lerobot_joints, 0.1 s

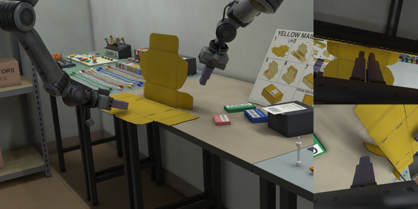R joints 35 40 -69 98 -60 -16 80, 350 -92 936, -10 46 -88, -71 59 38, 0. L joints -48 -7 9 85 -29 28 -22, 182 166 848, 90 -25 -36, 26 96 0, 9. Torso joints 631. Base. Camera -969 -1136 1327, 69 67 -27, 68 -73 -7
{"right_j1.pos": 35.2, "right_j2.pos": 40.3, "right_j3.pos": -68.7, "right_j4.pos": 97.6, "right_j5.pos": -60.0, "right_j6.pos": -16.2, "right_j7.pos": 79.6, "right_grip.pos": 0, "left_j1.pos": -48.3, "left_j2.pos": -6.9, "left_j3.pos": 8.6, "left_j4.pos": 85.1, "left_j5.pos": -28.6, "left_j6.pos": 27.8, "left_j7.pos": -22.3, "left_grip.pos": 10, "t1.pos": 630.9, "forward.pos": 0.0, "left.pos": 0.0, "turn_left.pos": 0.0}

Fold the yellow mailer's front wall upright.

{"right_j1.pos": 32.4, "right_j2.pos": 45.3, "right_j3.pos": -70.2, "right_j4.pos": 109.4, "right_j5.pos": -58.5, "right_j6.pos": -25.8, "right_j7.pos": 80.8, "right_grip.pos": 2, "left_j1.pos": -51.8, "left_j2.pos": -6.5, "left_j3.pos": 8.4, "left_j4.pos": 83.6, "left_j5.pos": -28.8, "left_j6.pos": 32.7, "left_j7.pos": -23.6, "left_grip.pos": 0, "t1.pos": 630.9, "forward.pos": 0.0, "left.pos": 0.0, "turn_left.pos": 0.0}
